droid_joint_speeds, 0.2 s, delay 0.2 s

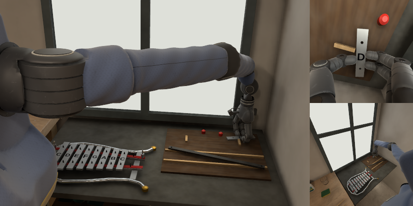R joints 84 44 -116 35 -67 22 71, 886 -766 10, 2 0 -100, 97 26 2, 19, tips 0 -23 157, 15 19 159, -15 19 159. Torso joints 757. Base. Camera -580 -537 827, 90 11 -41, 13 -99 2

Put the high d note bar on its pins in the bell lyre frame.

[0.03, 0.01, 0.01, 0.03, -0.03, -0.02, 0.00, 0.98, 0.000, 0.006, 0.001, 0.000, 0.000, 0.000, 0.000, 0.000, 0.000, 0.000, 0.000, 0.000, 0.00]
